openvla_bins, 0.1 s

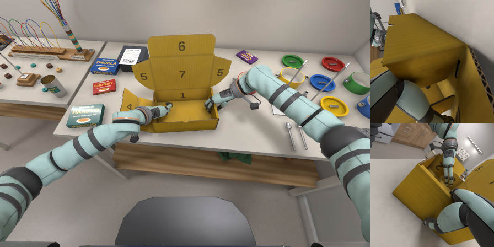R 118 -52 661, -14 52 84, -99 -6 -13, 5, tips 12 38 103, 18 55 105, 4 56 105. L -109 -63 652, -19 -33 93, -97 19 -13, 66, tips 14 2 103, 18 -77 105, 3 -78 106. Base. Head 0 52. Camera 551, 0 -53 -85

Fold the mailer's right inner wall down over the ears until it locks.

128 128 128 128 128 128 0 128 128 128 128 128 128 128 128 128 128 128 127 128 128 128 211 128 128 128 128 128 128 128 128 128 128 128 128 128 128
